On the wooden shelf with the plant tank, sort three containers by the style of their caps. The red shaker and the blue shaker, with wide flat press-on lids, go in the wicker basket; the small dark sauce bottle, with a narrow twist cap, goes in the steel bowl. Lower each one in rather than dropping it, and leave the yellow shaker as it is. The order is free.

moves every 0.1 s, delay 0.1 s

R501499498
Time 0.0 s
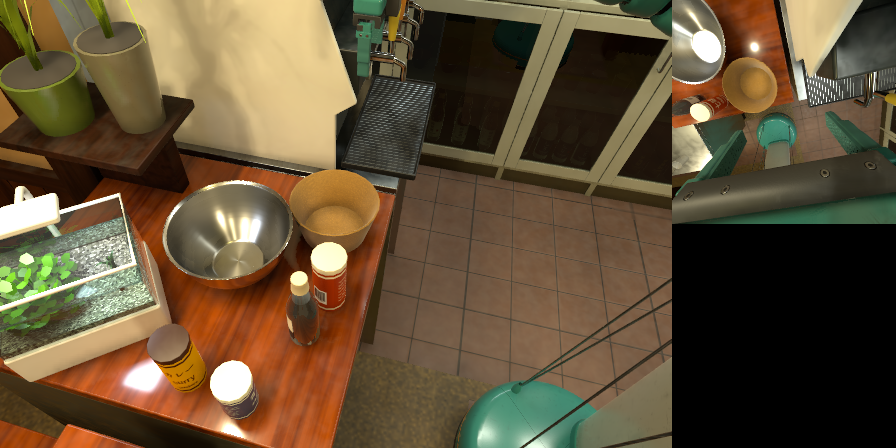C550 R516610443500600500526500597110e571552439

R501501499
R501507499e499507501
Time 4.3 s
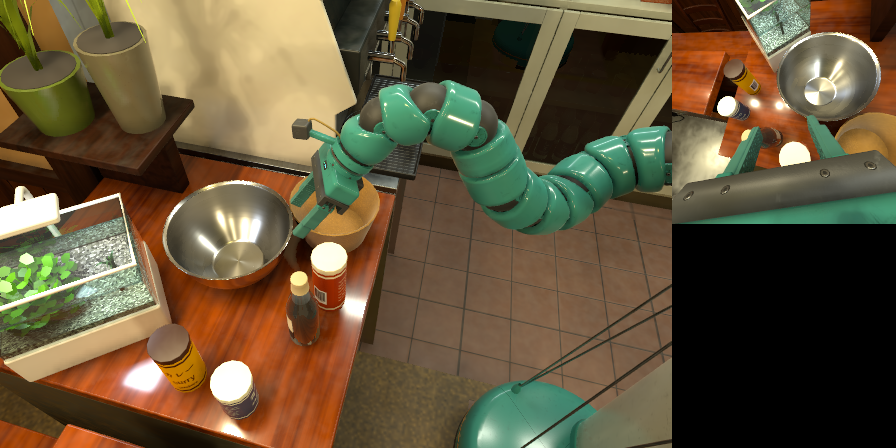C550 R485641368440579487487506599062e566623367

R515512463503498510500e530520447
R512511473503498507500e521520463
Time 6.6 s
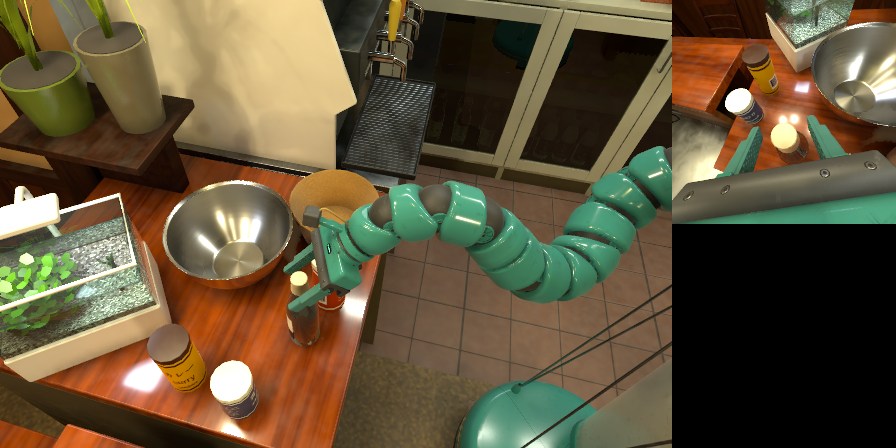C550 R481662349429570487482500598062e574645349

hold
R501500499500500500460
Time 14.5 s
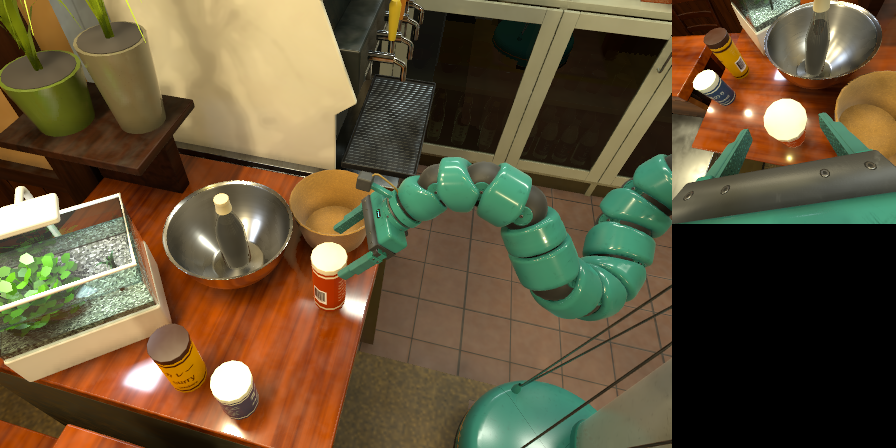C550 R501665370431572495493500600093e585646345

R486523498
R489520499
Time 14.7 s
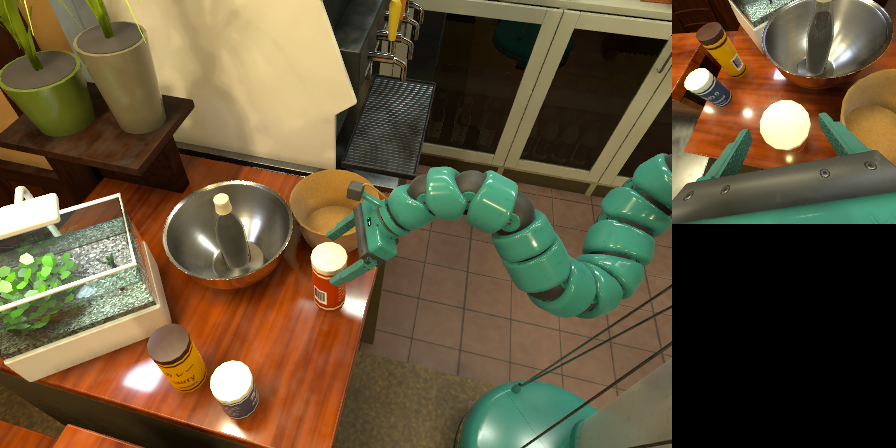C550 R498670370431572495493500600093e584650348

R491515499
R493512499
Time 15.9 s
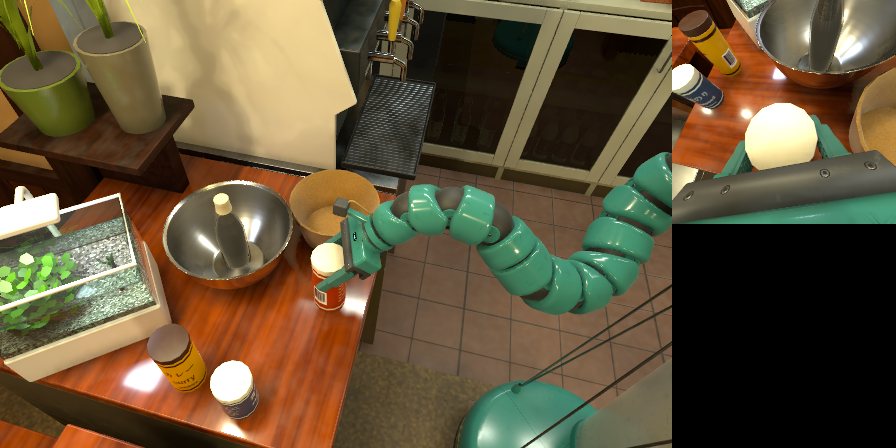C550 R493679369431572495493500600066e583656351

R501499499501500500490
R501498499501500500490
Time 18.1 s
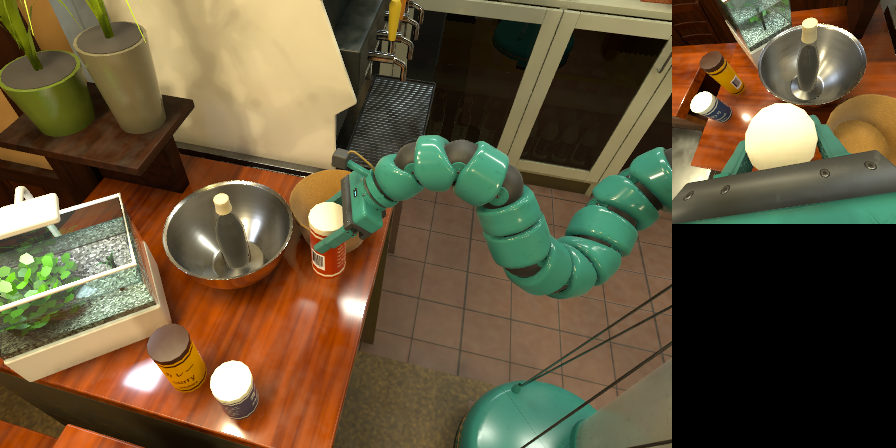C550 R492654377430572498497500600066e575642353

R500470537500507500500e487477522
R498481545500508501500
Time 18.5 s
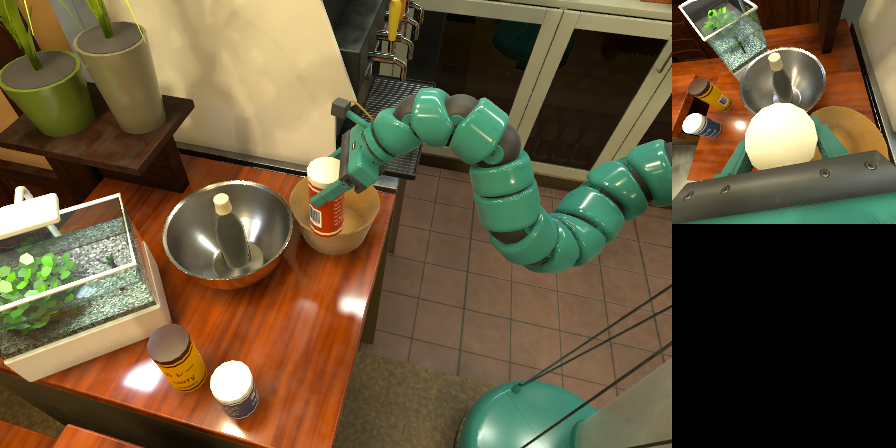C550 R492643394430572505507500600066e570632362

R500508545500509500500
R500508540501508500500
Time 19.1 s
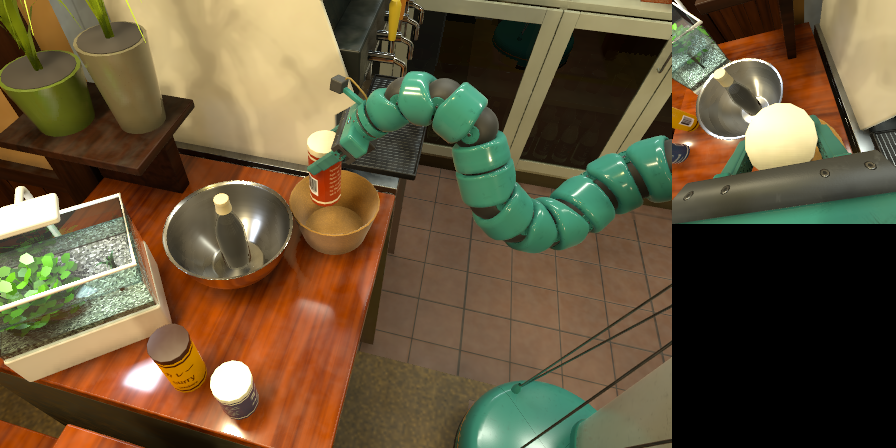C550 R491648417432572515521500598066e567636378

hold
hold
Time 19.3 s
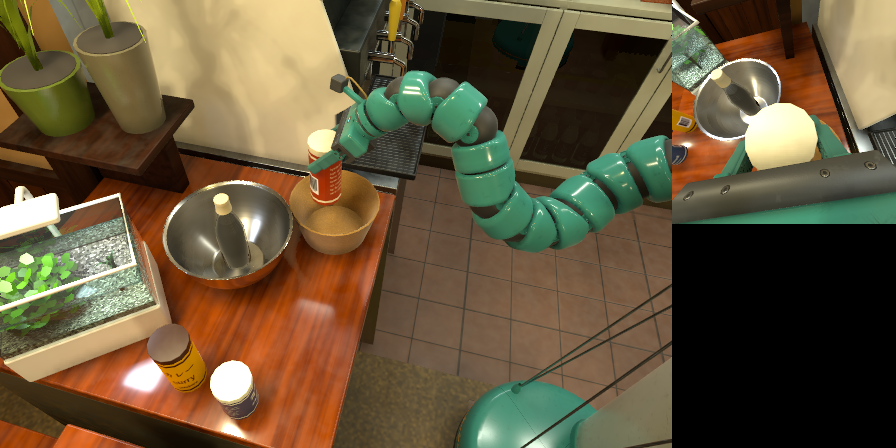C550 R491648417432572515522500598066e566636379

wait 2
R500507500
R498517501
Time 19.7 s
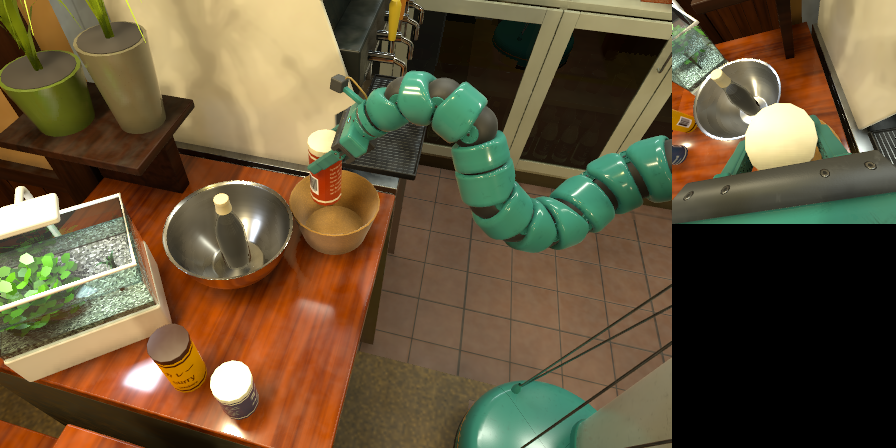C550 R491648417432572515522500598066e566636379

R497529502
R497535503
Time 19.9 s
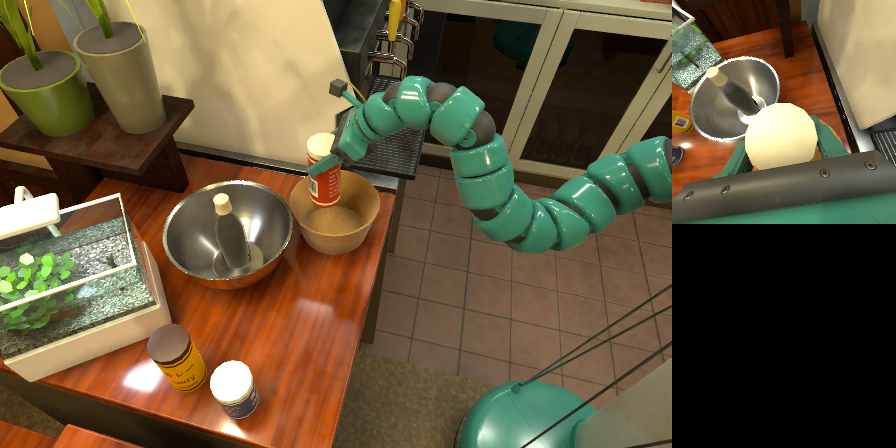C550 R490652418432572516522500598066e567639379

R496537503
R497537501
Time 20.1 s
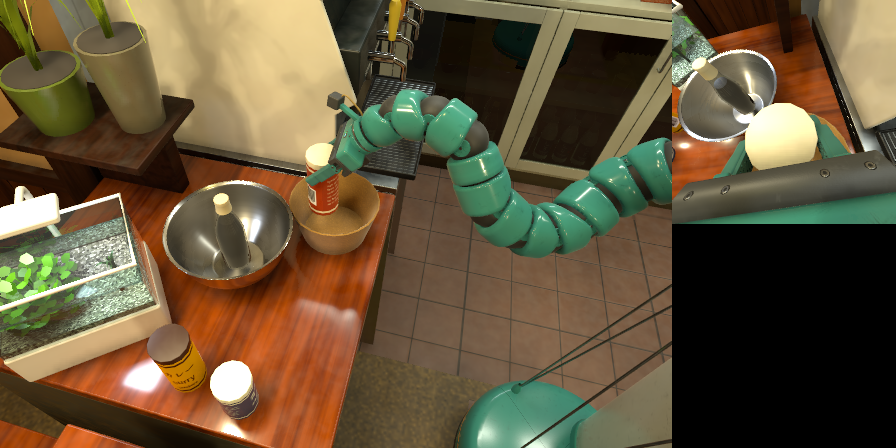C550 R489660419432572516522500598066e568644380

R498529500
R500520499e504512501
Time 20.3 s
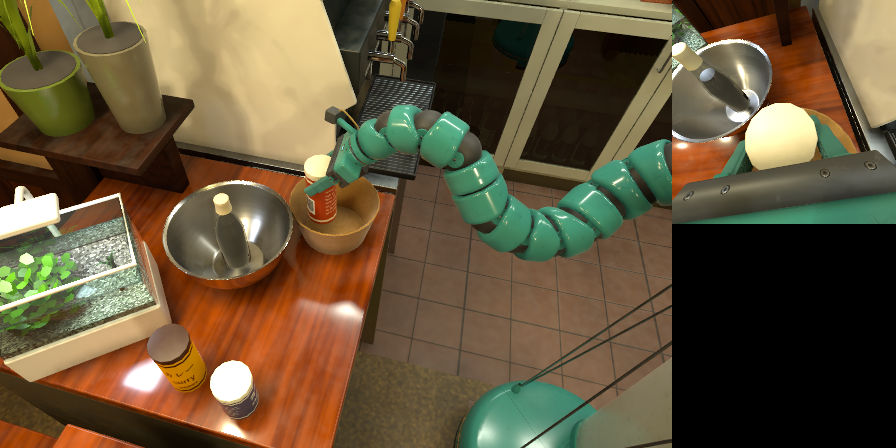C550 R488668419432572515522500598066e570650380

R500514499e503508500
R499510499e501506501
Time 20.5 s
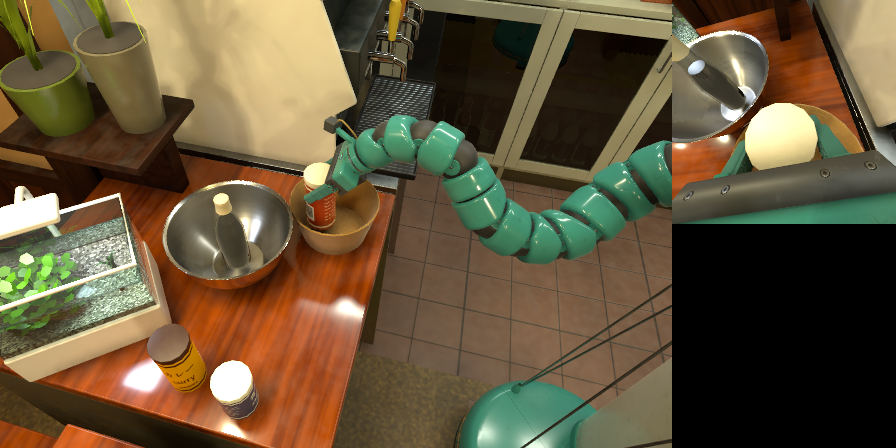C550 R488673420432572515522500598066e571653381

R499506499e500503502
R499502498500499500517e501500500
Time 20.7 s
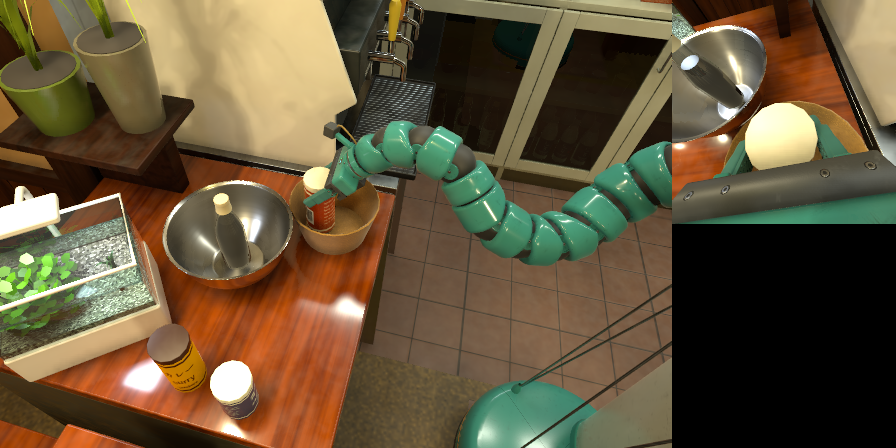C550 R487676420432572516522500598066e571654381

R500500498
hold
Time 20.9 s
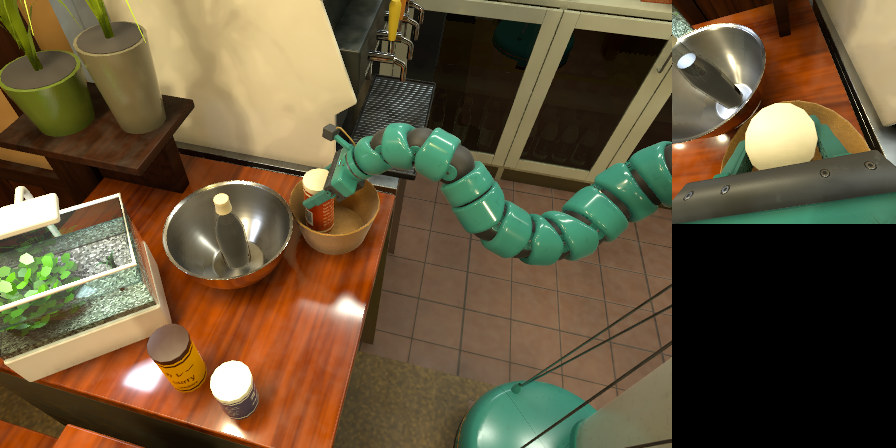C550 R487677420432572515522500598066e572654381

hold
hold
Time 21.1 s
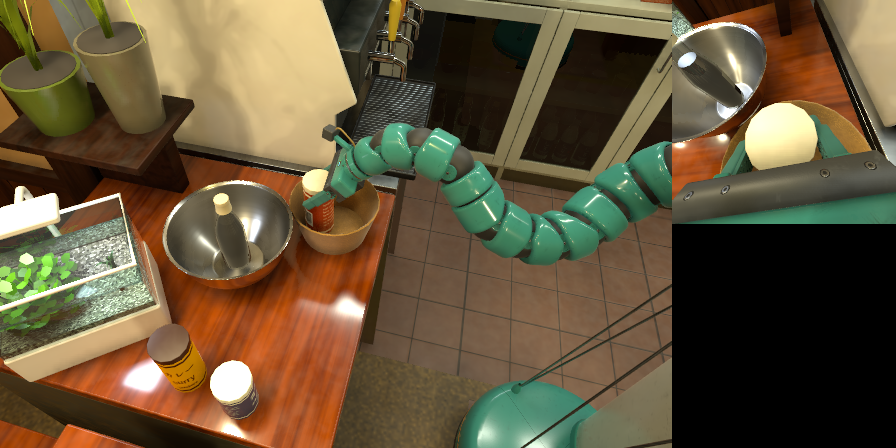C550 R487677420432572515521500598074e572654381

hold
hold
hold
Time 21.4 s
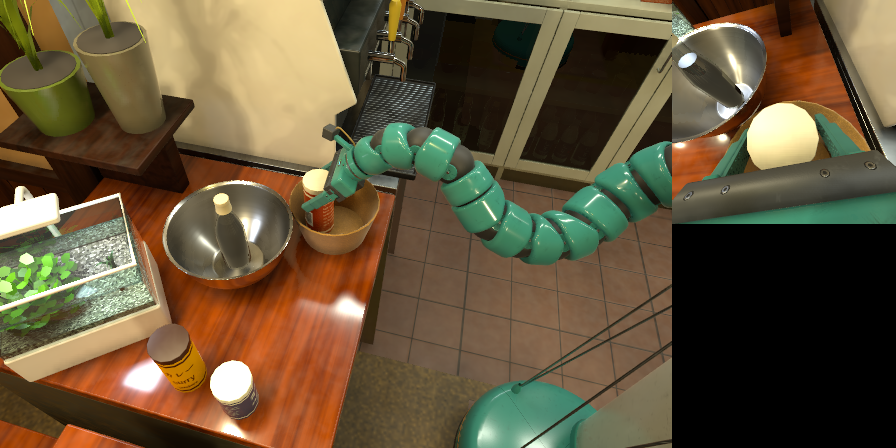C550 R487677420432572515521500598083e571654381

hold
R501499498
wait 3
R508491497
R516481495
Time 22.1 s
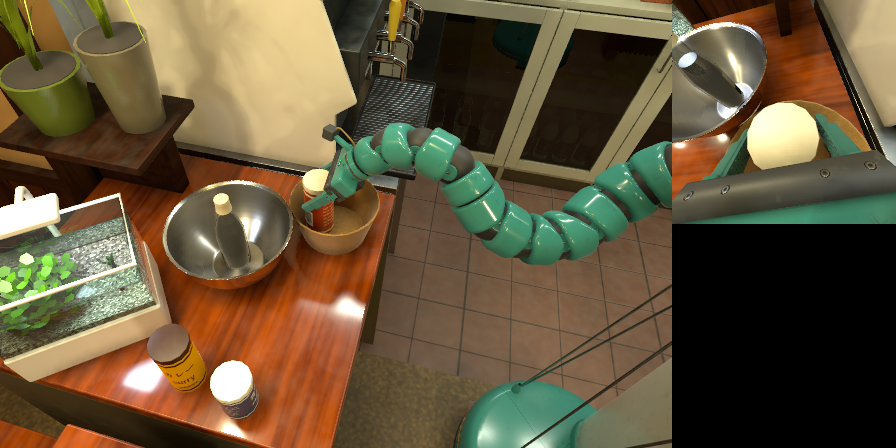C550 R487677420432572515521500598083e572654381

R523470490
R525463486500500500500
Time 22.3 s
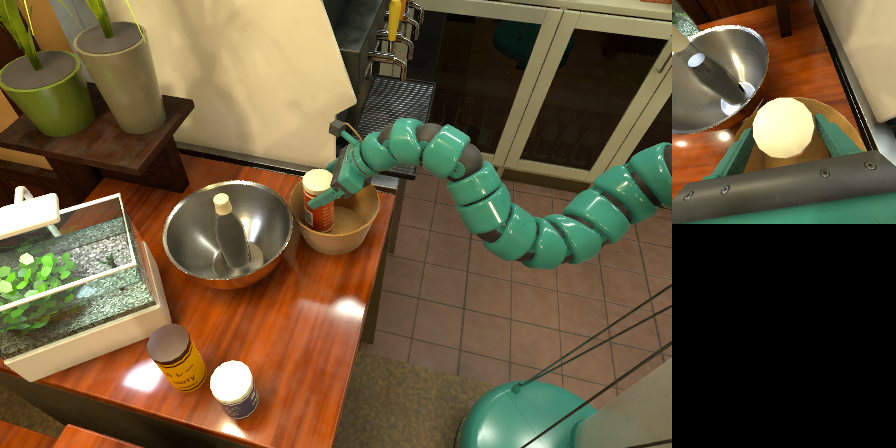C550 R491672419432572515521500598083e572653379

R519464473500497499500
R508471460500495498503e501471468
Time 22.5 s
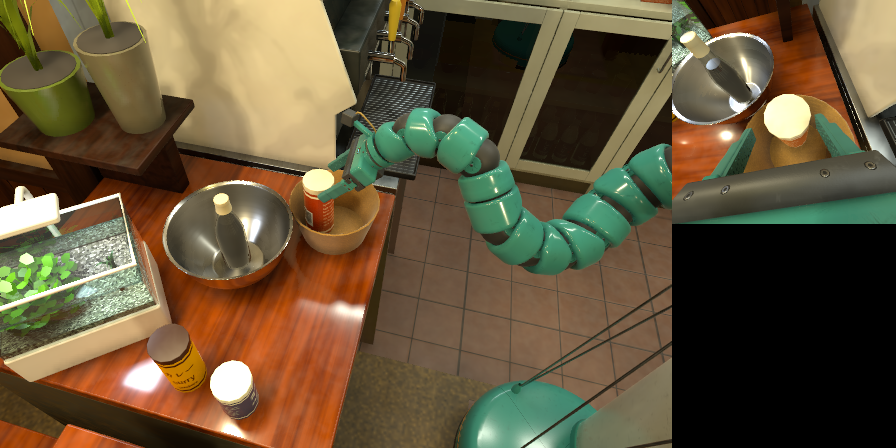C550 R497664415432572514520500598083e573649374

R495481452500494498500
R486489447500492498500
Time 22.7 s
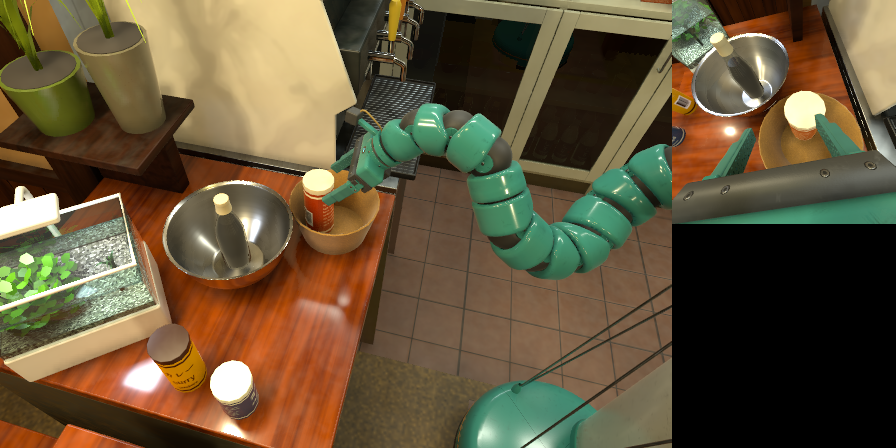C550 R497659406432573511516500599083e573643368

R482493448500492499500
R481495448500492499500
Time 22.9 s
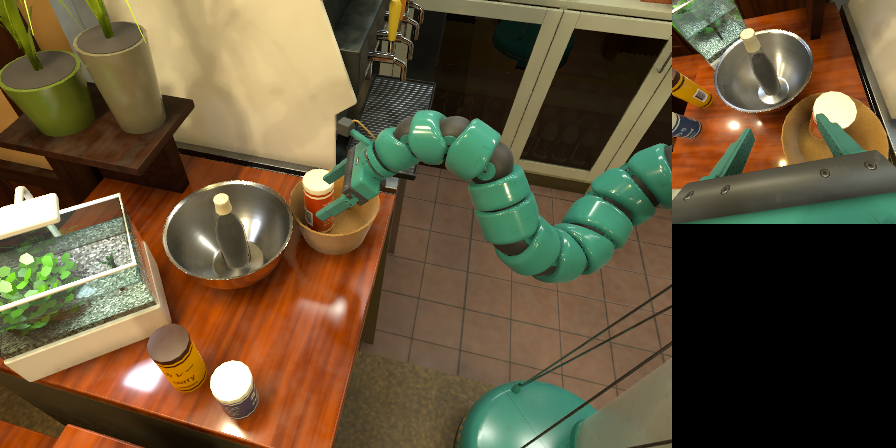C550 R493657395433573507510500599086e573640363

R481498447500492499500
R481499447499491499500
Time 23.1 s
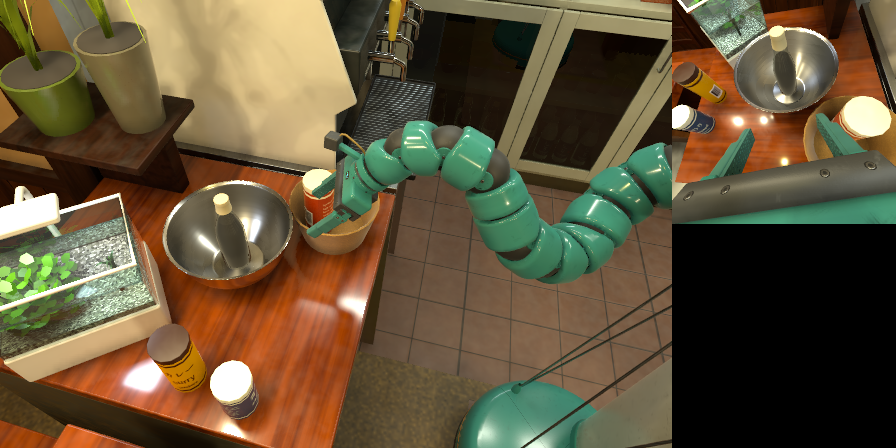C550 R489656384433574504505499600086e572639359

R481500446499491499500e489499495
R481502447500491499504e486503496
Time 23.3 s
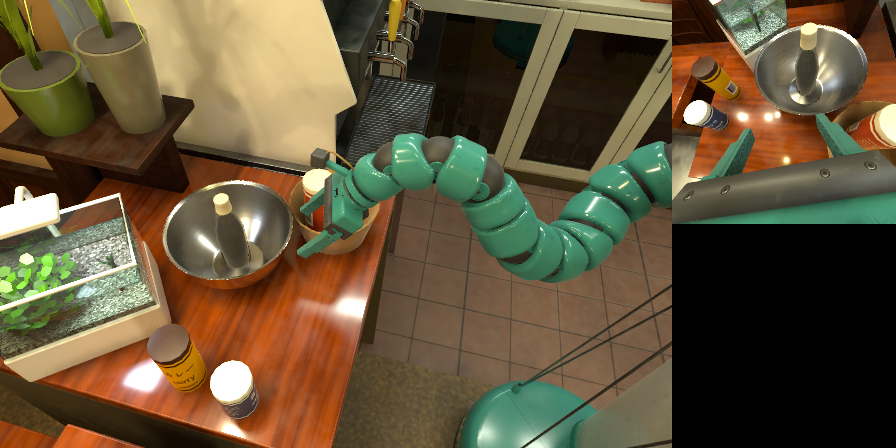C550 R485656373434575499498500600086e571638357

R481506447500492499500
R481509448499492499500
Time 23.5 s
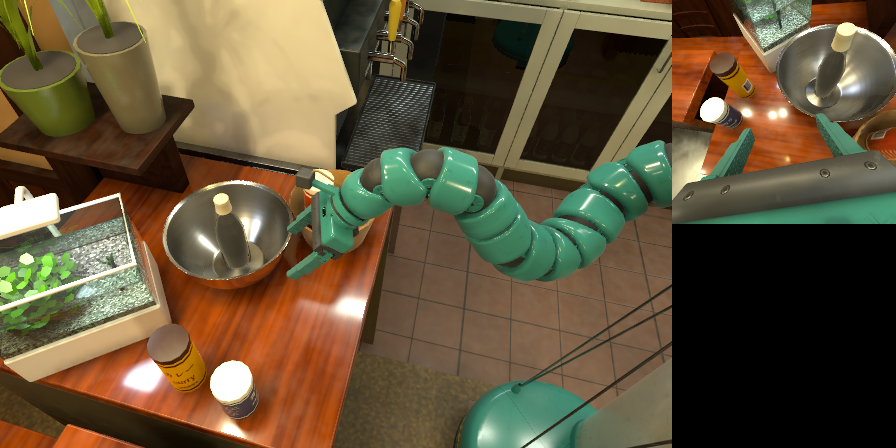C550 R480657362435576496493499600087e568638356

R482510449499491499500
R482512450499491499500
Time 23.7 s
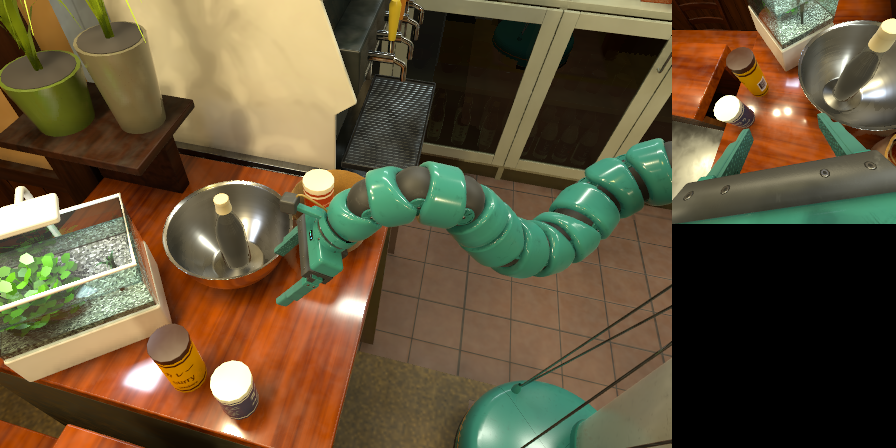C550 R476659351436577492487499599090e566638355

R483517449499492499500
R483518451499492500503
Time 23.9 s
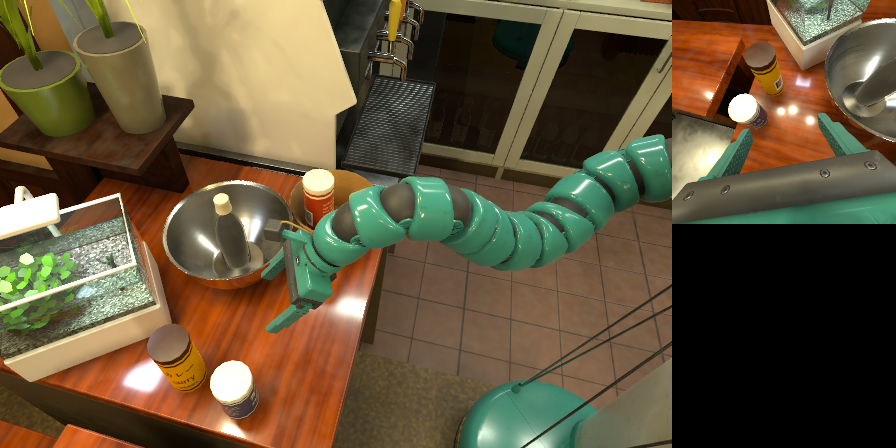C550 R472663340438578489481499598090e562636356

R485520454499492499500
R486518460499493499500
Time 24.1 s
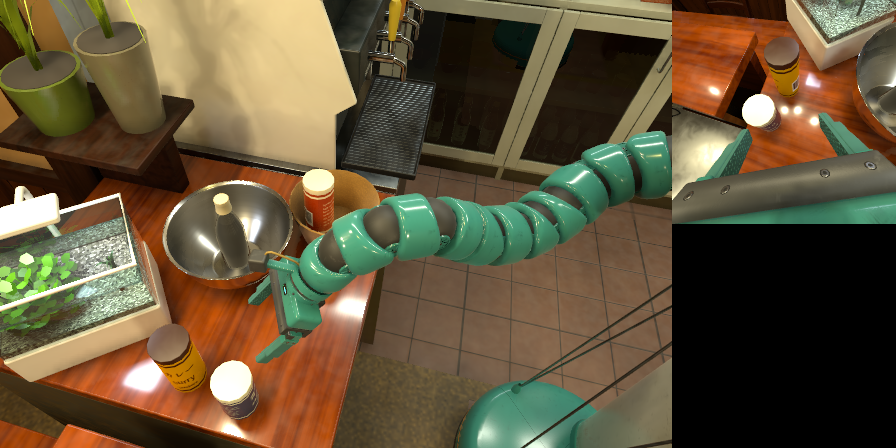C550 R468667330439578486476499597093e558635356

R490514471499495500500
R495510479499496500500
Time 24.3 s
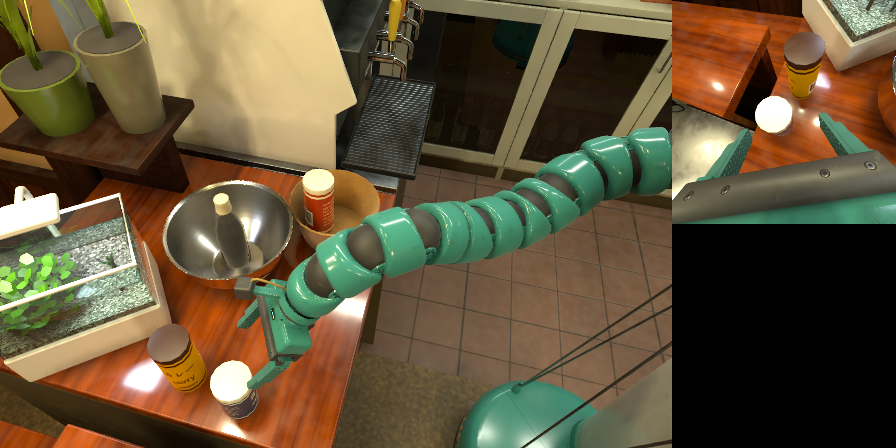C550 R465671322441579483471499596093e553631356

R498504489
hold
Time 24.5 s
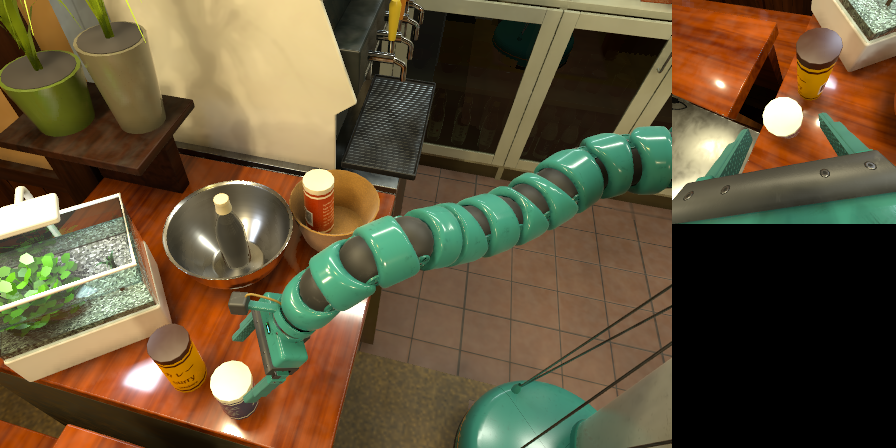C550 R464673319442579482469499595093e551629355

hold
hold
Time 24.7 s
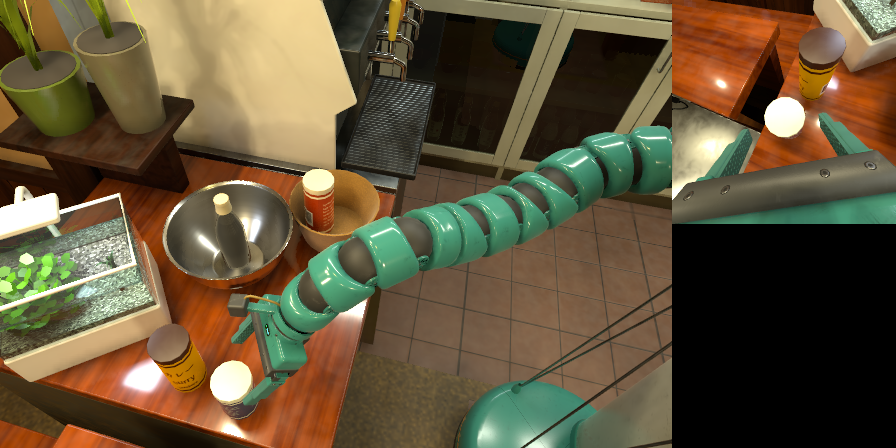C550 R463673318441579481469500595093e551629355

hold
R497507498
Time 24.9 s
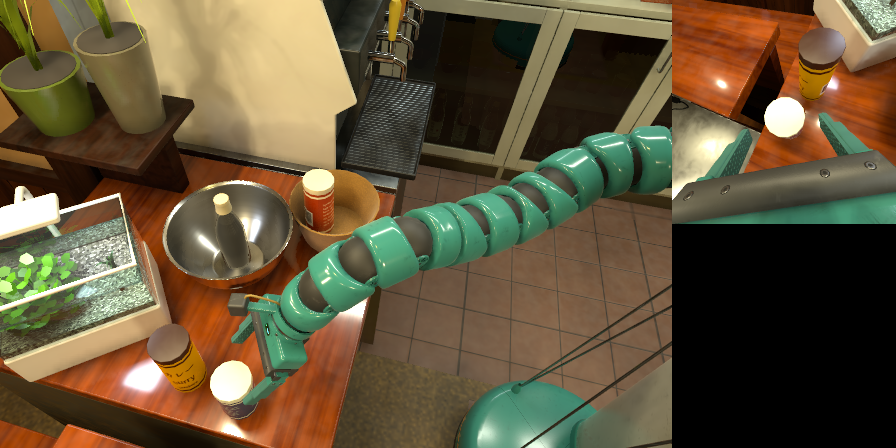C550 R463673319441579481469500595093e551629355

R493515496
R489524495
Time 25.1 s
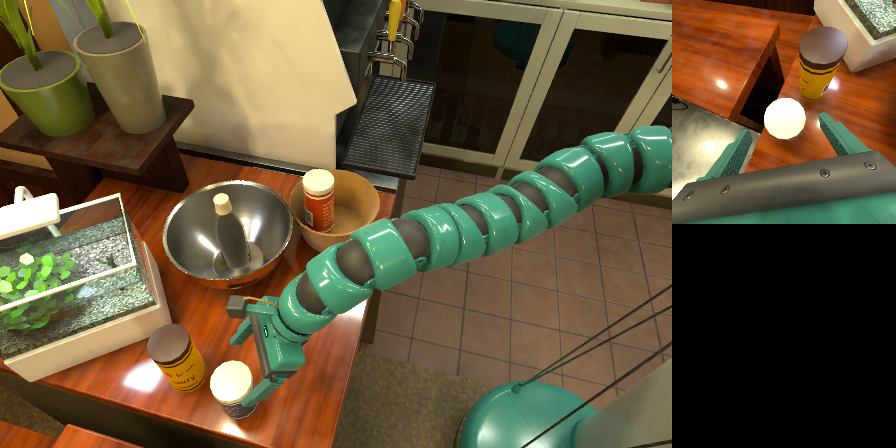C550 R462675318441579481469500595093e550629355

R487526494
R489525496
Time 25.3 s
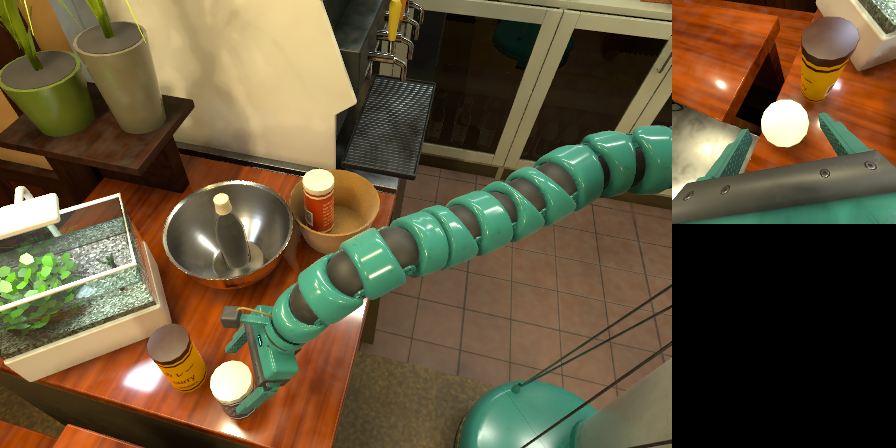C550 R459681317441579481469500595093e548628354

R491520496
R493515496
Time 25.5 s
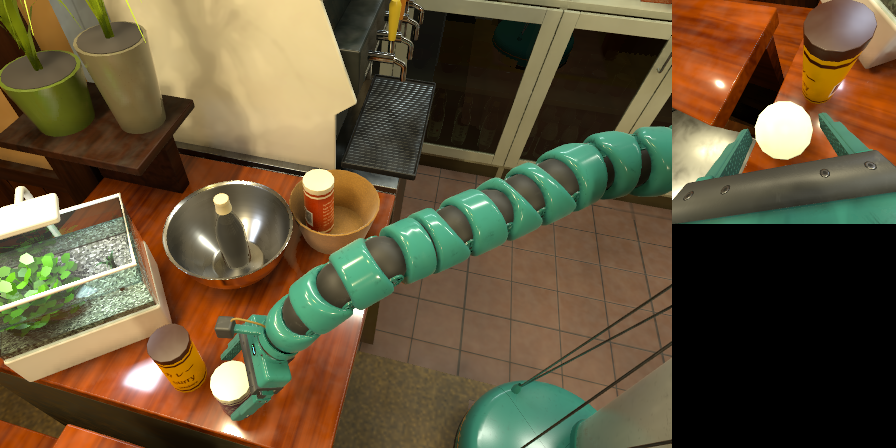C550 R456686316441579481469500595093e545627352

R495512496
R498508498
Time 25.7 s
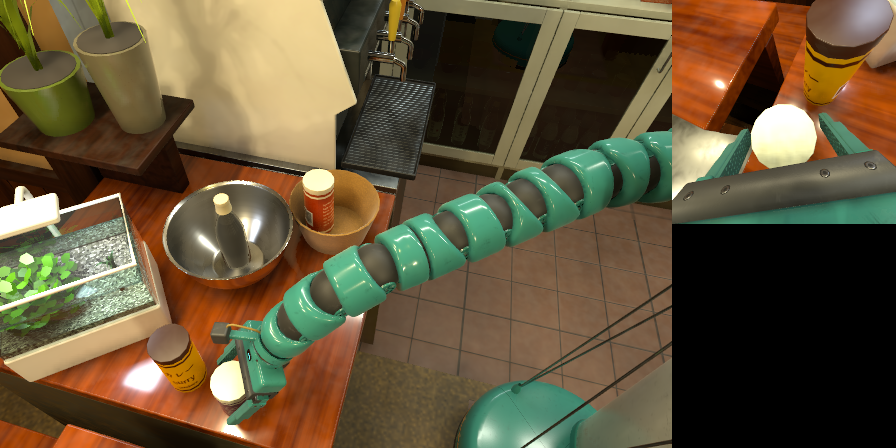C550 R455689315441579481469500595093e543626350

R501503500
hold
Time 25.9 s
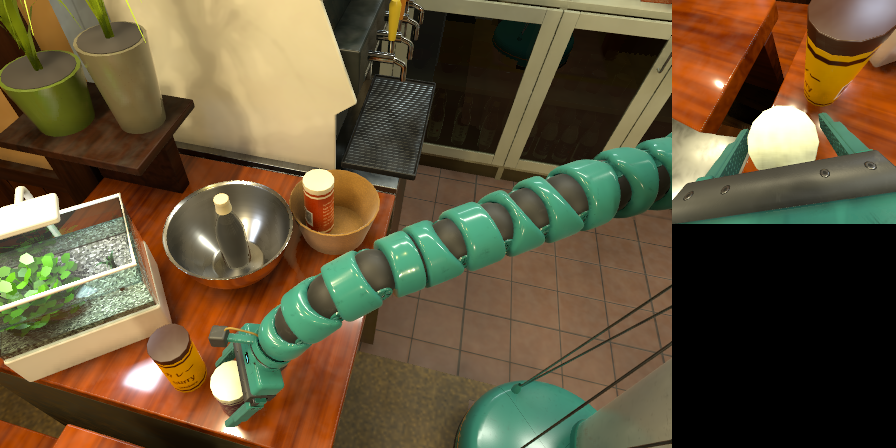C550 R454691315441579481469500595093e543627347

R502500501500500500460
R502499499500500500460
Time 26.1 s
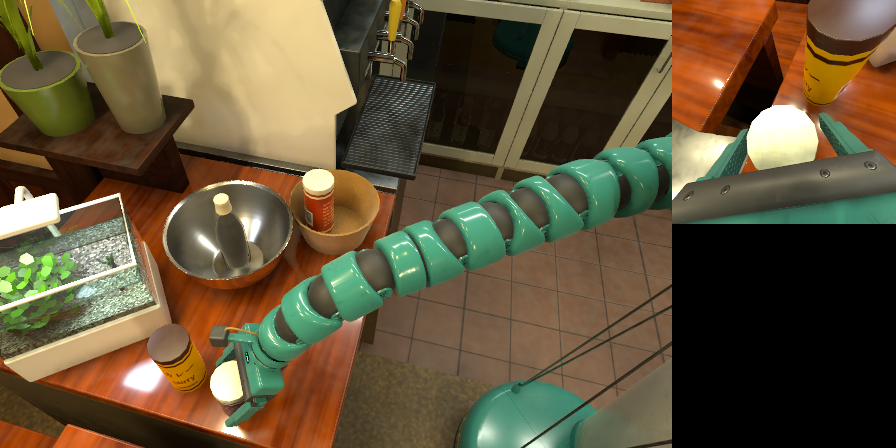C550 R454691315441579481469500595093e543627347

R502499500500500500460
hold
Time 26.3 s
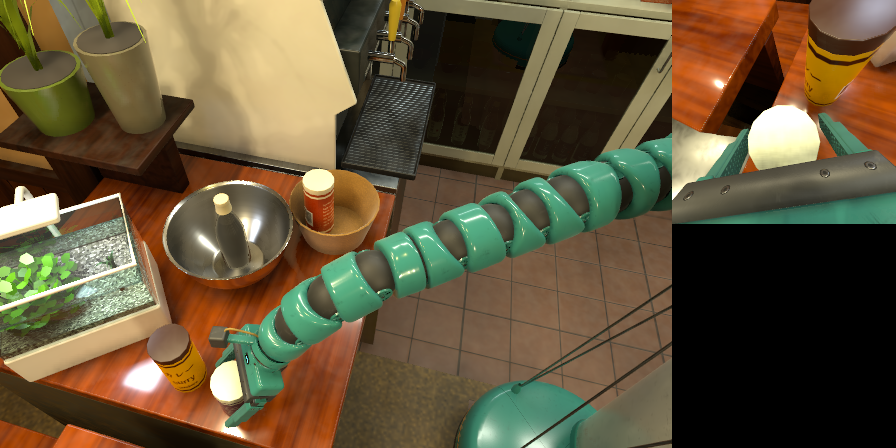C550 R454691315441579481469500595081e543628347

R503500501500500500460
R503500500500500500490
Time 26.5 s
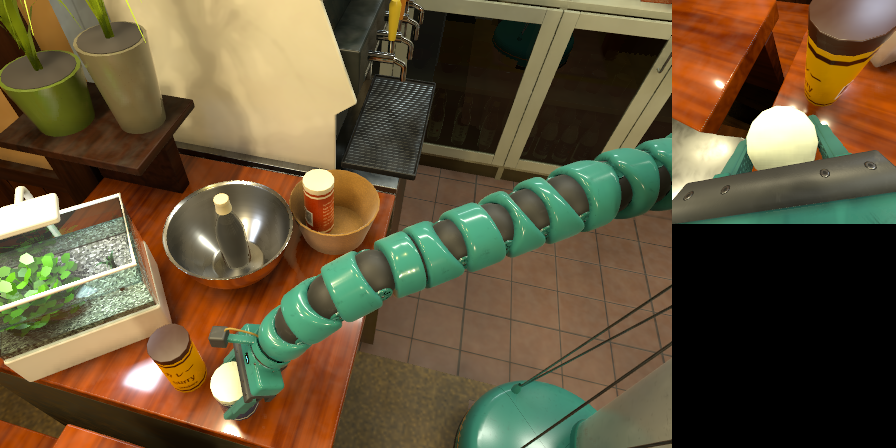C550 R454691315441579481469500595066e543627347

R502500500500500500490
R502500499500500500490
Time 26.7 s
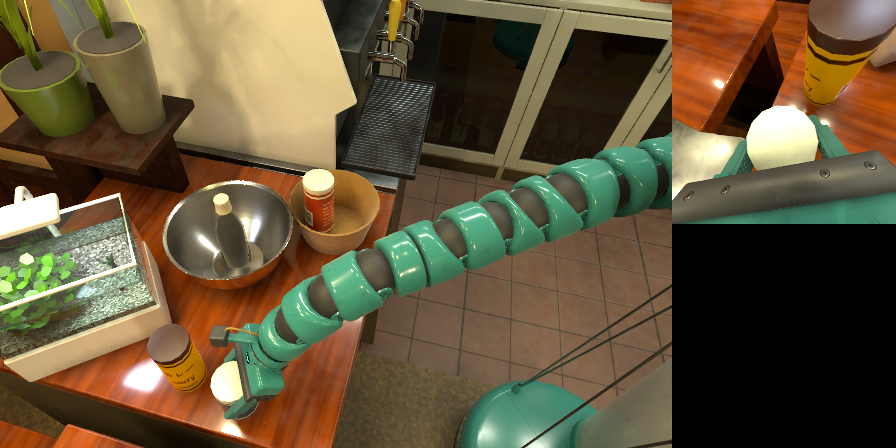C550 R454691315441579481469500595066e543628347

hold
hold
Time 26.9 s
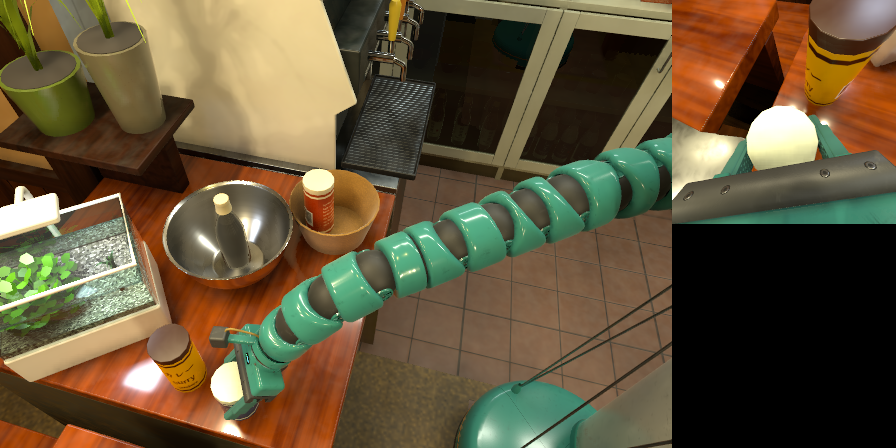C550 R454691315441579481469500595066e543627347

R502500501
hold
hold
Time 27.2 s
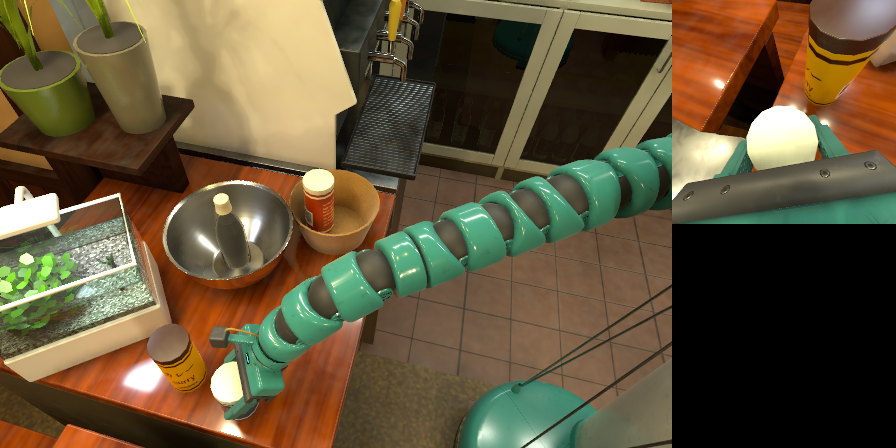C550 R454691315441579481469500595066e543627347

hold
R502489500
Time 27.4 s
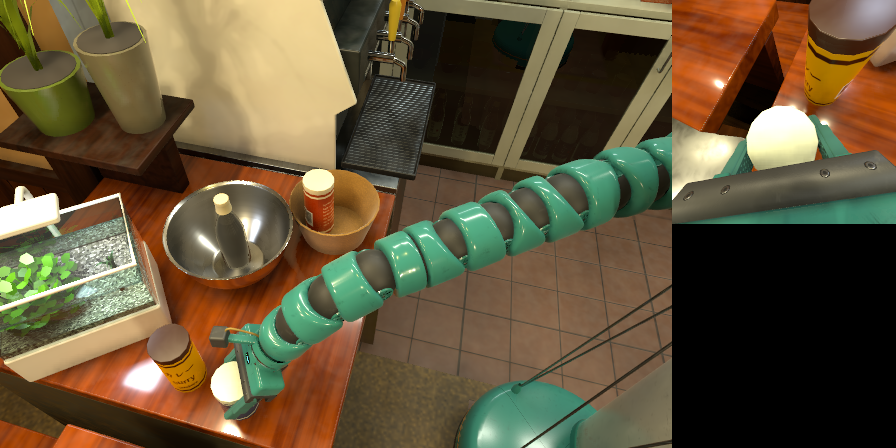C550 R454691315441579481469500595066e543628347

R502479501
R504474506500501500500e499482513
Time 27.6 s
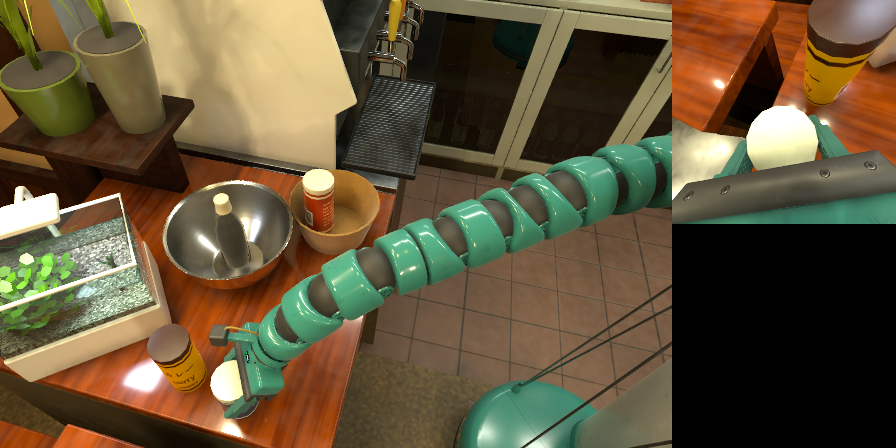C550 R454688315441579481469500595066e543627348

R508475511500502500500e502482519
R509476515500502501500e505482522
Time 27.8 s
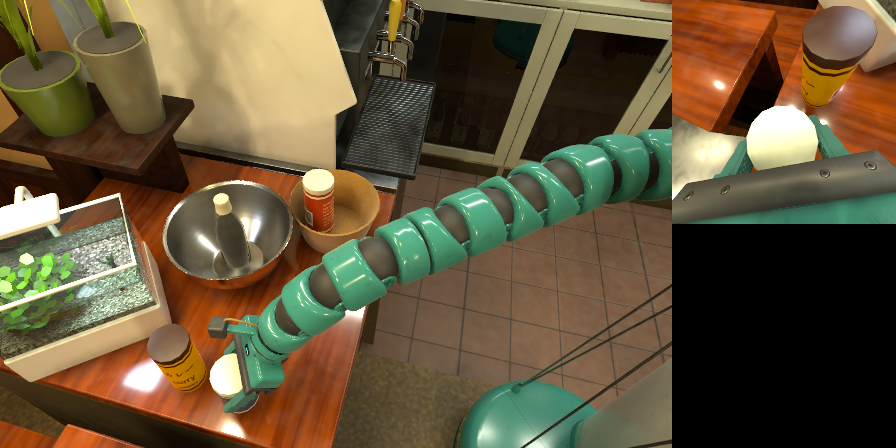C550 R455684317441579482470500595066e543623350

R510478518500503500500
R512481524499504500500
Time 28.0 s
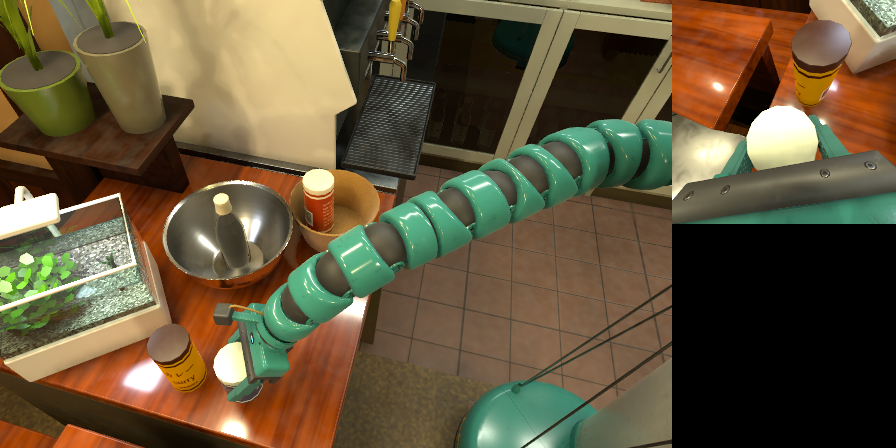C550 R457680320441579483472499596066e544619355

R515483528499504500500
R514486526500504500500
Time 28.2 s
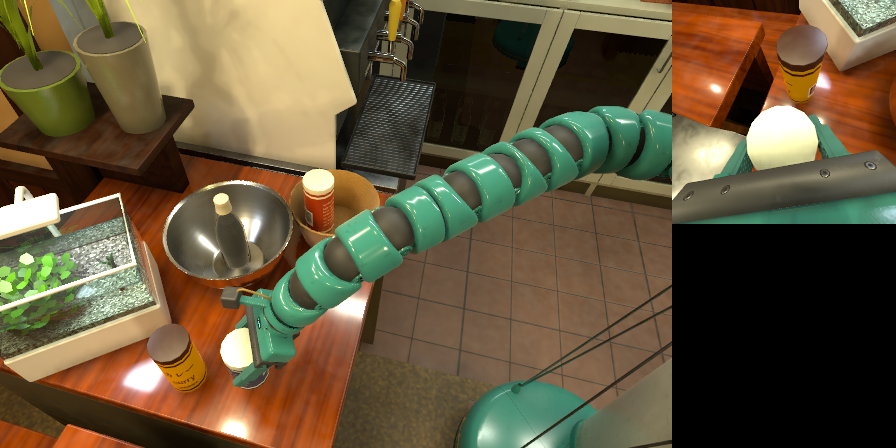C550 R460677326440579485475500597066e546616360

R510490516
R506494508500501500500
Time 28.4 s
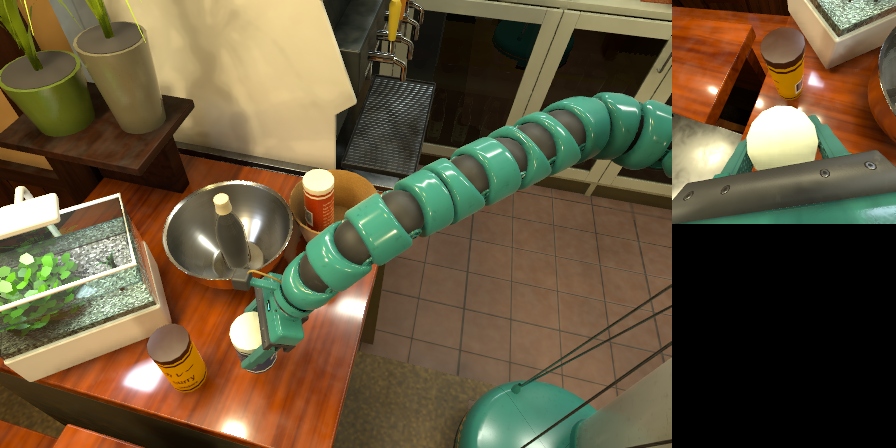C550 R463674331440579486478500597066e549613365

R504496506500501500500
R504496505500501501500
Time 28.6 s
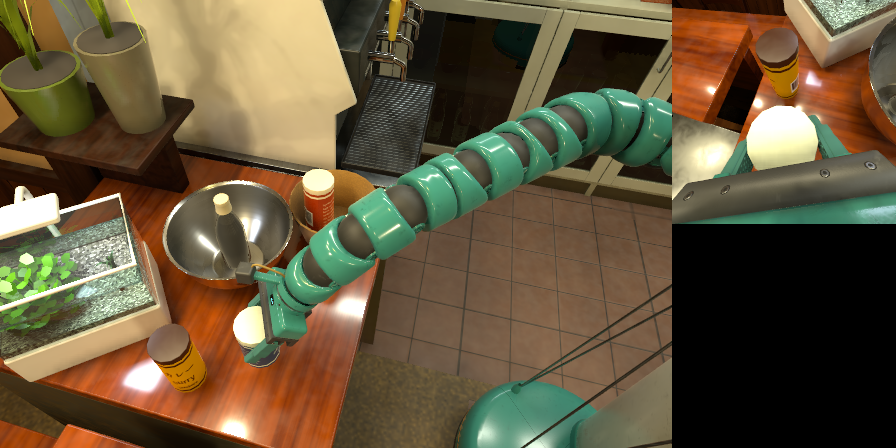C550 R464674333440579487478500598066e550613367

R504495506500502501500
R505495506
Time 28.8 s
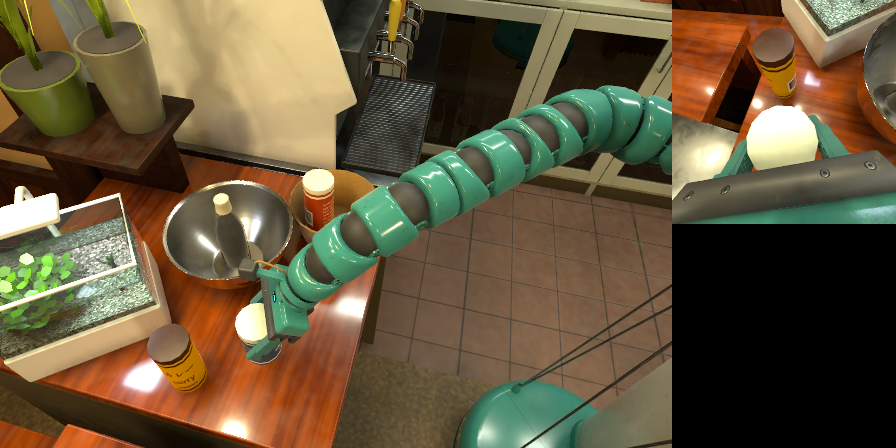C550 R464673334439579487479500598066e551612368

R505496506500501500500
R505496506
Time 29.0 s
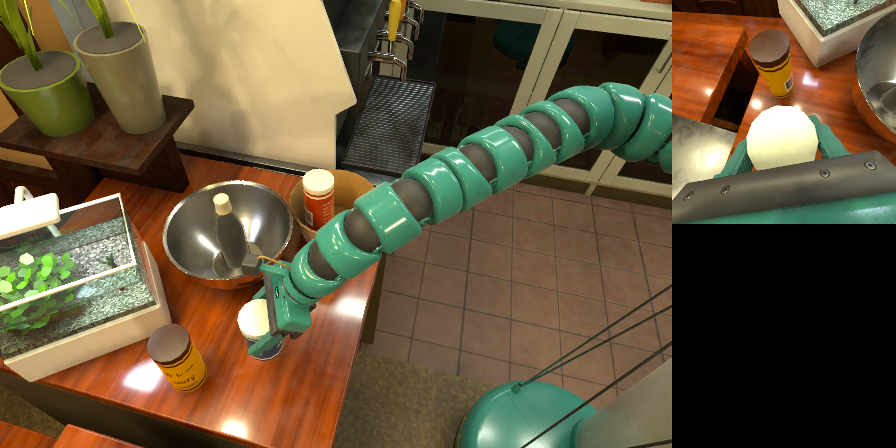C550 R465673335439579488480500598066e552612370

R505496506500501500500
R505497502500500500500
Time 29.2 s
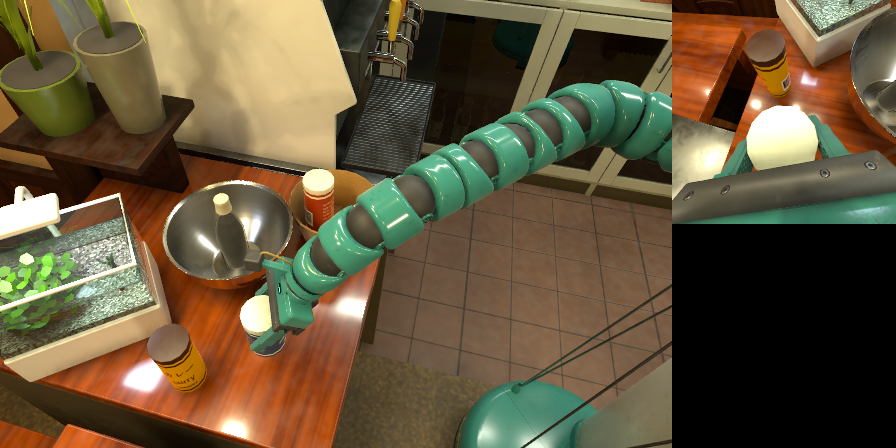C550 R466672337439579488481500598066e553611371

R506497498500499500500
R505496501
